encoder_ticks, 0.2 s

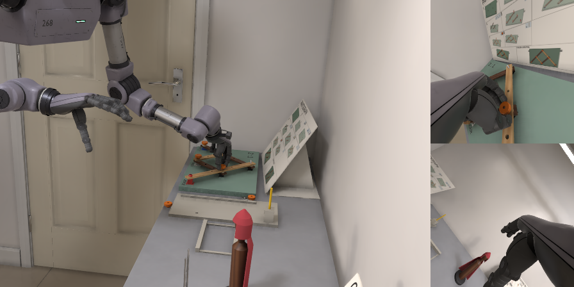R joints -35 30 140 -161 20 168, 350 -149 346, 70 8 -71, 60 48 64, 96, tips 15 -12 123, 26 105 124, 5 106 125, -16 106 122, -40 102 103. L joints -7 17 82 -21 -77 97, 343 495 65, 1 -1 -100, 0 -100 1, 28, tips 15 -26 124, 22 -68 125, 5 -68 125, -11 -40 66, -27 -38 60. Torso joints 579. Base. Camera 1070 -998 690, -43 85 -31, 88 47 6
1644,2385,3646,212,2281,3962,96,15,-12,123,26,105,124,5,106,125,-16,106,122,-40,102,103,1966,2237,2983,1814,1176,3156,28,15,-26,124,22,-68,125,5,-68,125,-11,-40,66,-27,-38,60,579,0,0,2048

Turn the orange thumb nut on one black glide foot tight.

1644,2384,3644,217,2280,3957,96,15,-12,123,26,105,124,5,106,125,-16,106,122,-40,102,103,2073,2220,2880,1840,1006,3371,28,15,-26,124,22,-69,125,5,-68,125,-11,-40,66,-27,-38,60,579,0,0,2048
